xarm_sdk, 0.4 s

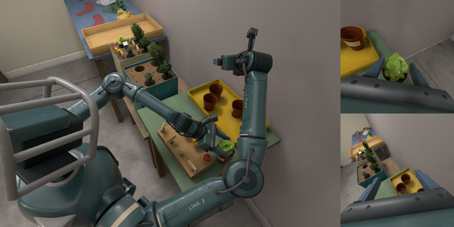R 666 -129 349, 59 63 -50, 73 -69 -1, 95. L 493 -265 98, 40 -74 -54, -88 -48 1, 67. Base. Camera 61 -384 770, 48 46 -75, 65 -76 -5
right.set_servo_cartesian([666.3, -129.2, 348.9, -178.3, -60.0, 45.0])
right.set_gripper_position(737)
left.set_servo_cartesian([493.1, -265.2, 97.7, 179.0, -57.4, -60.8])
left.set_gripper_position(519)
base.move(0.0, 0.0, 0.0)

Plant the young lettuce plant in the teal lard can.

right.set_servo_cartesian([666.5, -129.4, 349.1, -178.3, -60.1, 45.0])
left.set_servo_cartesian([495.2, -267.1, 96.0, 178.9, -57.3, -60.8])
left.set_gripper_position(457)
base.move(-0.2, 0.1, 0.0)
